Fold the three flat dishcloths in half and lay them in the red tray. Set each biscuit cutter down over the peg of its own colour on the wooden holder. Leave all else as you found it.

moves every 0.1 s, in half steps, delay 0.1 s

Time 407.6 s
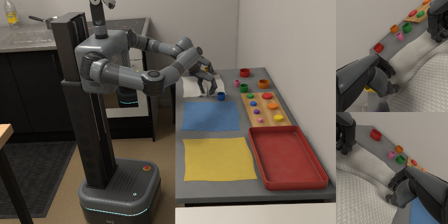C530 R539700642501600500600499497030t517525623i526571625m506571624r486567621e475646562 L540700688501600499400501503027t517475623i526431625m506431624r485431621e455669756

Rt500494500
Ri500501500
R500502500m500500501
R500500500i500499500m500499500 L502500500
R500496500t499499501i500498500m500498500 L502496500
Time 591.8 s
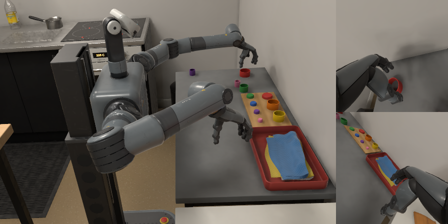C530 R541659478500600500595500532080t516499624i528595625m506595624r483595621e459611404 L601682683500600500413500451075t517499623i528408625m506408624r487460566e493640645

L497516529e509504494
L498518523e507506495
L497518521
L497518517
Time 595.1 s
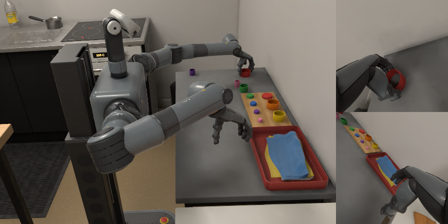C530 R541659478500600500595500532080t516499624i528595625m506595624r483595621e459611404 L600697692501600500413500450055t517489623i527416625m506418625r487460566e497646642

Lt500501500i500505500m500505500
Lt500498500i500501500m500501500
Lt501493500i500501500m500501500r500499499
Lt501487499i500502499m500502499r500500497
Li500503500m500504499
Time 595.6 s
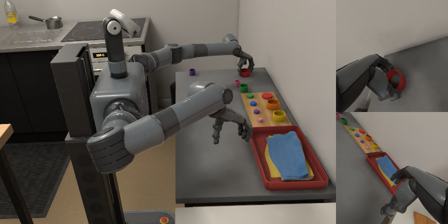C530 R541659478500600500595500532080t516499624i528595625m506595624r483595621e459611404 L600697692501600500413500450054t517488624i527417625m506419625r487460565e497646642

Lt500489499i500506500m500506499r500500497
Lr500500497
Lr500500497
Lr500500497
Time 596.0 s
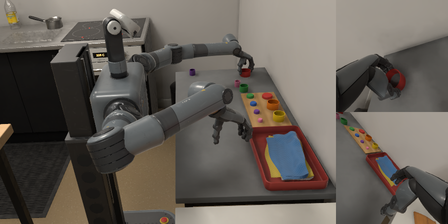C530 R541659478500600500595500532080t516499624i528595625m506595624r483595621e459611404 L600697692501600500413500450053t516487623i527417625m506419625r487460561e497646642

hold
Lr500499497
hold
hold
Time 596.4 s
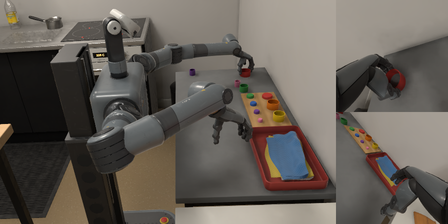C530 R541659478500600500595500532080t516499624i528595625m506595624r483595621e459611404 L600697692501600500413500450053t516487623i527417625m506419625r487459558e497646642

L500494500t501489499r500499499
L500488500
L500480500
L498476498500500502500r500499499
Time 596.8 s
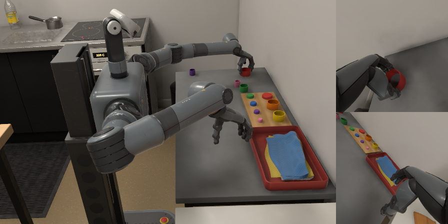C530 R541659478500600500595500532080t516499624i528595625m506595624r483595621e459611404 L600694692500600500413500450053t516487623i527417625m506419625r487458557e497645642

L500470498
L501466496
L502458489
L503454479500502500500
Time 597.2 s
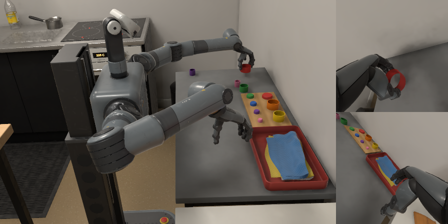C530 R541659478500600500595500532080t516499624i528595625m506595624r483595621e459611404 L600688691500600500413500450053t516487623i527417625m506419625r486457557e496642643

L505454469
L508462460500502500500
L509472456500504500500
L508484450498506500500
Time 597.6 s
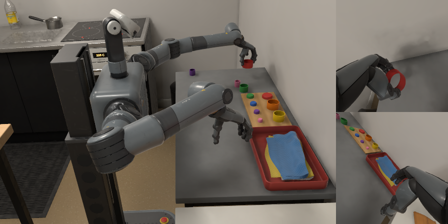C530 R541659478500600500595500532080t516499624i528595625m506595624r483595621e459611404 L602679683500600500412500452053t516487623i527417625m506419625r486457556e494639644

L509488446498506500500e491488506
L511490441500506500500
L512492437500508500500
L512494435500508502500
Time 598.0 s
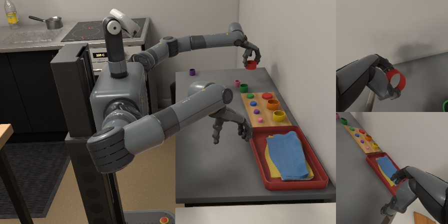C530 R541659478500600500595500532080t516499624i528595625m506595624r483595621e459611404 L604677670500600500410500456053t516487623i527417625m506419625r486457556e492638646

L511496433500506500500
L513496433498506500500
L512498435498506500500
L512498435500508500500
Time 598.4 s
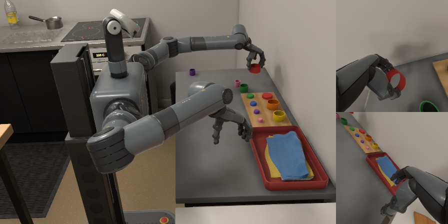C530 R541659478500600500595500532080t516499624i528595625m506595624r483595621e459611404 L606676656500600500408500461053t516487623i527417625m506419625r486457556e493638645

L512502437500508500500
L512502437500506500500
L512504437500506500500
L512504435498508500500
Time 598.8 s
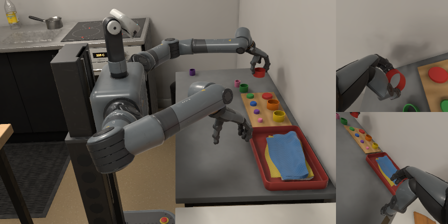C530 R541659478500600500595500532080t516499624i528595625m506595624r483595621e459611404 L608677642500600500406500465053t516487623i527417625m506419625r486457556e495640644

L512506437498508500500e515500491
L511508441500506500500
L509510446500506500500
L508510450500506500500
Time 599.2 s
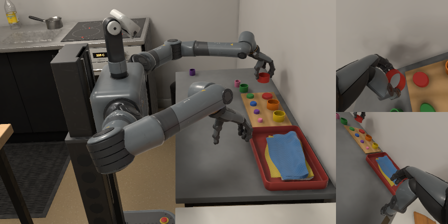C530 R541659478500600500595500532080t516499624i528595625m506595624r483595621e459611404 L611679628500600500404499471053t516487623i527417625m506419625r486457556e498641642

L507510458500504500500
L506512463
L505516469500502500500
L506520475t502490499
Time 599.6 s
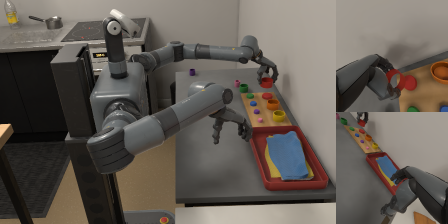C530 R541659478500600500595500532080t516499624i528595625m506595624r483595621e459611404 L612681621500600500404500472053t516487623i527417625m506419625r486457556e501643640

L505522479
L503518483
L502514488
L501510492
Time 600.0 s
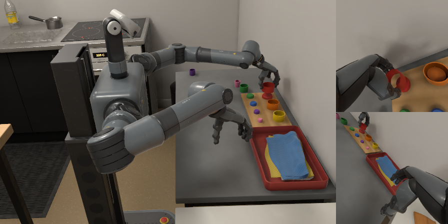C530 R541659478500600500595500532080t516499624i528595625m506595624r483595621e459611404 L613686617499600500404499473053t517487623i527417625m506419625r486457556e502645638

L499506496
hold
hold
L500498500
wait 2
L500502500
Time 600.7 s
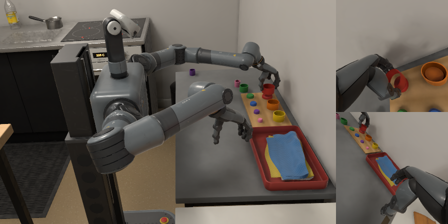C530 R541659478500600500595500532080t516499624i528595625m506595624r483595621e459611404 L612686616499600500404500473053t517487623i527417625m506419625r486457556e502645638

L500506500
L500510500
L500512500t500489499
L498512500
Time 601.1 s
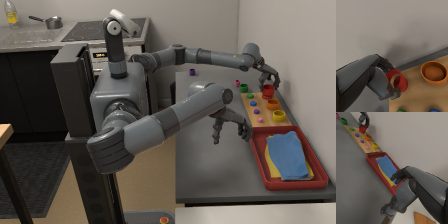C530 R541659478500600500595500532080t516499624i528595625m506595624r483595621e459611404 L613688616500600500404500473053t517487623i527417625m506419625r486457556e502646638

L498512500
L500510500
L500510500
L500508500
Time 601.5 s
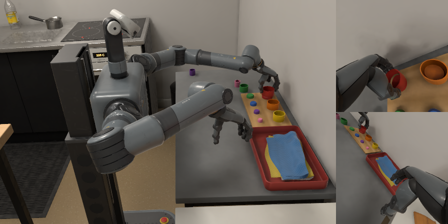C530 R541659478500600500595500532080t516499624i528595625m506595624r483595621e459611404 L612691616499600500404499473053t517487623i527417625m506419625r486457556e502647638

L500508500
L500506500
L500506498
L500508500
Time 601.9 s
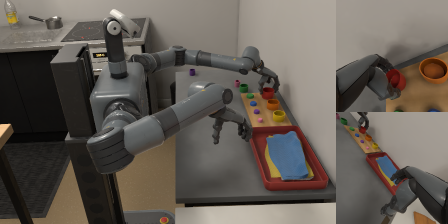C530 R541659478500600500595500532080t516499624i528595625m506595624r483595621e459611404 L612692616499600500404499473053t517487623i527418625m506419625r486457556e502647638

L500508500
L500506500
L500504500
hold
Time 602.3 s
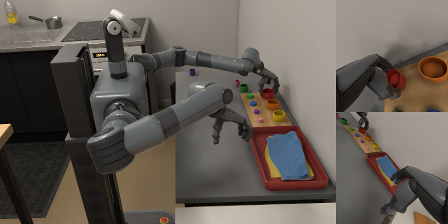C530 R541659478500600500595500532080t516499624i528595625m506595624r483595621e459611404 L613693616499600500404499473053t517487623i527418625m506419625r486457556e502648638

L500502500
L500502500
hold
L500504500
hold
L498504500
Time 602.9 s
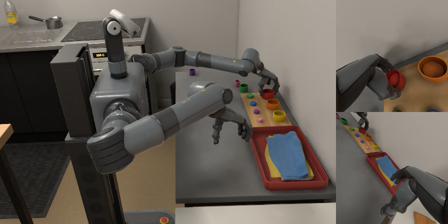C530 R541659478500600500595500532080t516499624i528595625m506595624r483595621e459611404 L612694616500600500404500473053t517487623i527418625m506419625r486457556e502648638

L500506502
hold
L500500500500500500500
hold
hold
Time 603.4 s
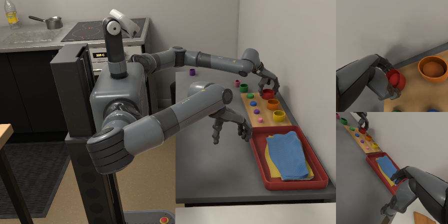C530 R541659478500600500595500532080t516499624i528595625m506595624r483595621e459611404 L613694616500600500404500473053t517488623i527418625m506419625r486457556e502648638

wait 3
Lt500491499i500505499m500505499
Lt500496500i500502500m500502500
Lt500501500i500499500m500499500
hold
Lt500502500i500498500m500498500
Lt500502500i500497500m500498500
Lt500505500i500495500m500495500
Lt500507500i501494500m500492500r500501505
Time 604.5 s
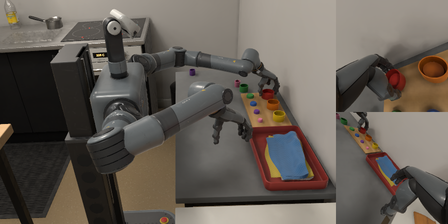C530 R541659478500600500595500532080t516499624i528595625m506595624r483595621e459611404 L613694616500600500404500473060t516491623i527414625m506416625r486457556e502648638

Lr500503506
Lm500496500r500502507
Lr500501505
Lr500500504
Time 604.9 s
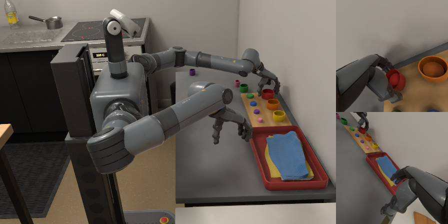C530 R541659478500600500595500532080t516499624i528595625m506595624r483595621e459611404 L613694616500600500404500473071t516497623i528410625m506409625r487460564e502648638

hold
Lr500500502
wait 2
L500494500
L500488500
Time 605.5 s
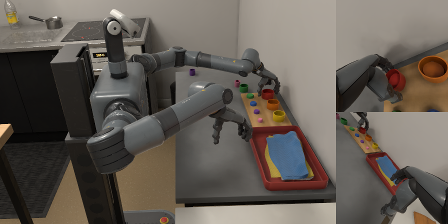C530 R541659478500600500595500532080t516499624i528595625m506595624r483595621e459611404 L613693616500600500404500473071t516497623i528410625m506409625r487460567e502648638

L500480500
L498474500
L500468500
L500464500
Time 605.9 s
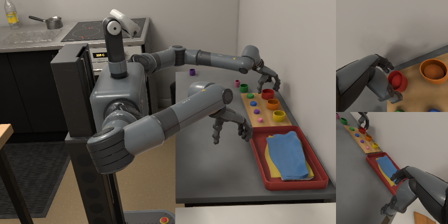C530 R541659478500600500595500532080t516499624i528595625m506595624r483595621e459611404 L612688616500600500404500473071t516497623i528410625m506409625r487460567e502646638

L492460511
L484458523t501498500i500501500m500502500
L475462532t501496500
L470472537t500498500m500501500
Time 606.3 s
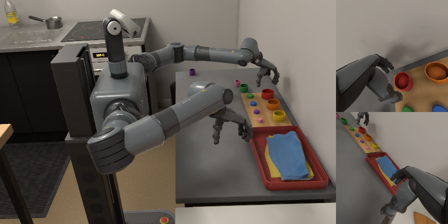C530 R541659478500600500595500532080t516499624i528595625m506595624r483595621e459611404 L609679622500600500404500473068t517495623i527410625m506411625r487460567e499643641

L468484542t500495500i500505500m500505500
L469488546500498502500t500494500i499506500m500505500
L465492546m500505500
L463494547500498500500t500495500i500505500m500505500
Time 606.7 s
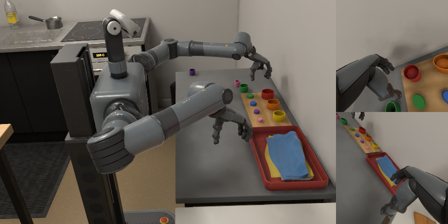C530 R541659478500600500595500532080t516499624i528595625m506595624r483595621e459611404 L602677631500600500404500472057t517489623i527416625m506416625r487460567e491639646

L463498547t500496500i500505500m500505500
L465498546500498500500t500496500i500505500m500505500
L467504546t500496500i500505500m500505500
L467510546498498500500t500498500i500501500m500501500
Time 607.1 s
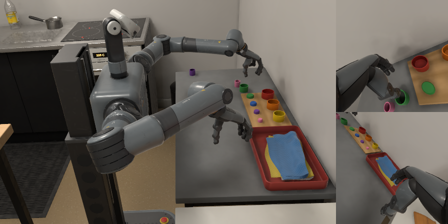C530 R541659478500600500595500532080t516499624i528595625m506595624r483595621e459611404 L594677642500600500404500471047t517485623i526422625m506422625r487460567e482635650

L467514546t500494500i500503500m500503500r500500498e461474510
L467518544500498500500t500499500i500501500m500501500r500501500e465472508
L468520540t500497500i500503500m500503500r500500499
L473520535500498500500t500501500i500501500m500500499r500500501
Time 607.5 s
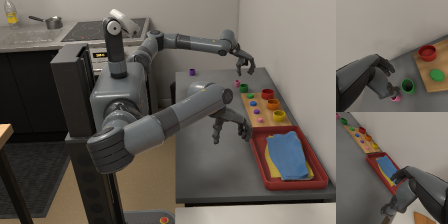C530 R541659478500600500595500532080t516499624i528595625m506595624r483595621e459611404 L588681651500600500405500469042t517482623i526424625m506424625r487460566e474630652

L479520530m500499500
L482520525i500499500m500499500
L485520521
L486518516
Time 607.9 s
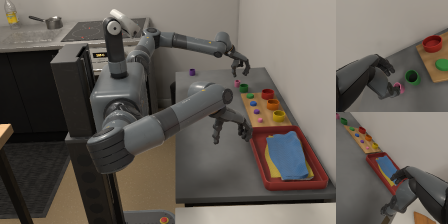C530 R541659478500600500595500532080t516499624i528595625m506595624r483595621e459611404 L584685656500600500405500469043t517483623i526423625m506423625r487460567e470627653

L490516512
L493512509
hold
hold
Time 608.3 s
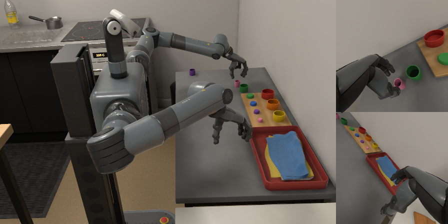C530 R541659478500600500595500532080t516499624i528595625m506595624r483595621e459611404 L583688658500600500405500469043t517483623i526423625m506423625r487460567e469627653

hold
L498504500
L498512502
L498518502
L498522502500498500500
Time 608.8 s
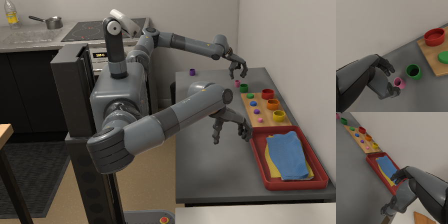C530 R541659478500600500595500532080t516499624i528595625m506595624r483595621e459611404 L583689658500600500405500469043t517483623i526423625m506423625r487460567e469627653

L498524502
L498524500
L498522500
L500520500
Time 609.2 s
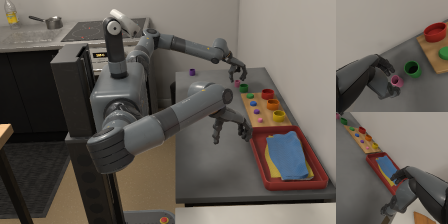C530 R541659478500600500595500532080t516499624i528595625m506595624r483595621e459611404 L582694658500600500405500468043t517483623i526423625m506423625r487460567e470629653

L500514500
L500510498
hold
hold
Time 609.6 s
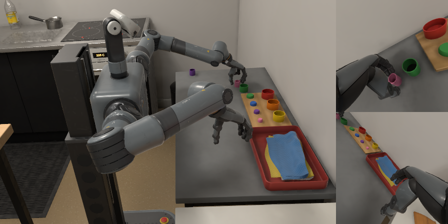C530 R541659478500600500595500532080t516499624i528595625m506595624r483595621e459611404 L582697658500600500405500468043t517483623i526423625m506423625r487460567e470630653

hold
Lt500495500i500505500m500505500
hold
Li500505500m500505500
Lt500496500i499506500m500505500
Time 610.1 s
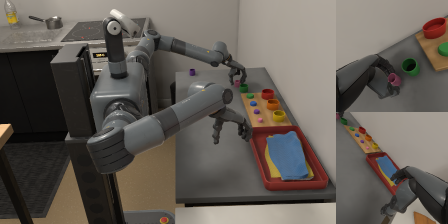C530 R541659478500600500595500532080t516499624i528595625m506595624r483595621e459611404 L582697658500600500405500468035t517479623i526428625m506428625r487460567e470630653

Lt500497500m500505500
Lt500497500i499506500m500505500
Lt500496500i499506500m500505500
Lt500496500i499506500m500505500
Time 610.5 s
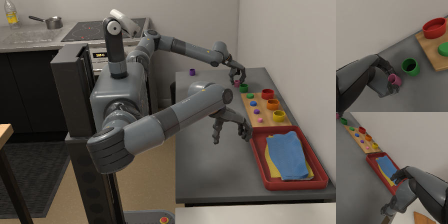C530 R541659478500600500595500532080t516499624i528595625m506595624r483595621e459611404 L582697658500600500405500468027t517476624i525433625m506433625r487460567e470630653

Lt500501500i500500499m500505500
Li500500499m500505500
Lt500497499i500504499m500500499
Lt500491498i499506499m500501499r500500499
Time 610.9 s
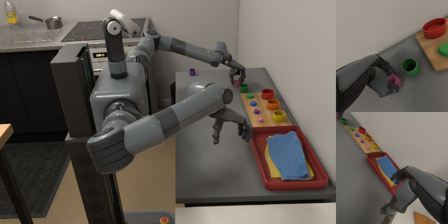C530 R541659478500600500595500532080t516499624i528595625m506595624r483595621e459611404 L582697658500600500405500468025t517478624i525435624m506438625r487460567e470630653

Lt501489498i499507499m500501499r500500497
Lm500503499
Lr500500497
Lr500500497
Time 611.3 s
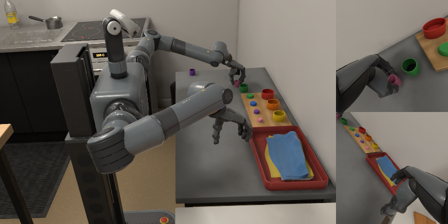C530 R541659478500600500595500532080t516499624i528595625m506595624r483595621e459611404 L582697658500600500405500468023t516476623i525435625m506437624r487460564e470630653

Lr500500497
hold
Lr500500497
hold
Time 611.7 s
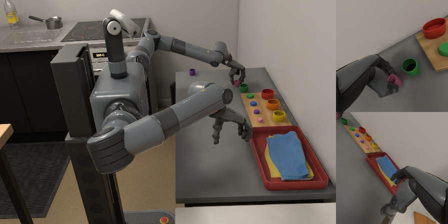C530 R541659478500600500595500532080t516499624i528595625m506595624r483595621e459611404 L582697658500600500405500468023t516476623i525435625m506437624r487460560e470630653

Lt501490498r500499497
hold
Lt502490498i499507498
L500498500m500503499r500499499
L500490500t502489498
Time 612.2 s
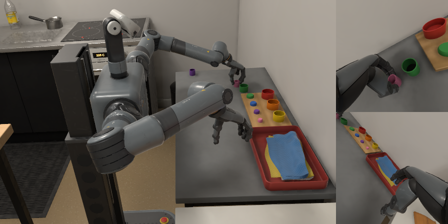C530 R541659478500600500595500532080t516499624i528595625m506595624r483595621e459611404 L582697658500600500405500468023t516476623i525436625m506437624r487459557e470630653

L500482500r500499499
L500476500r500499499
L500472500
L500466500
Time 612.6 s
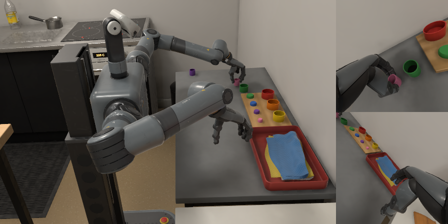C530 R541659478500600500595500532080t516499624i528595625m506595624r483595621e459611404 L582692658500600500405500468023t517475623i525435625m506437624r486457556e469628653

L501462496500502500500
L500458490
L502458477
L504458461
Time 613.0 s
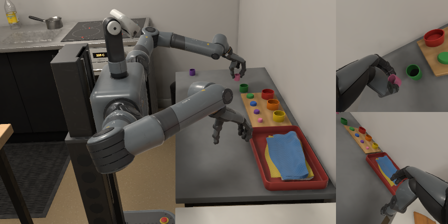C530 R541659478500600500595500532080t516499624i528595625m506595624r483595621e459611404 L582684656500600500405500469023t517475623i525435625m506437624r486457556e469625653

L506466450500502500500
L507478444500506500500
L507488442500506502500
L506492438500506502500
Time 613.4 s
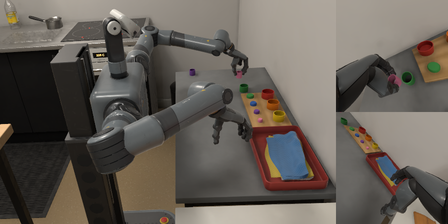C530 R541659478500600500595500532080t516499624i528595625m506595624r483595621e459611404 L583679646500600500404500471023t517475623i525435625m506437624r486457556e470626652

L507492432500506500500
L507492430500506500500
L508494428500506500500
L508496428500506500500i499508498
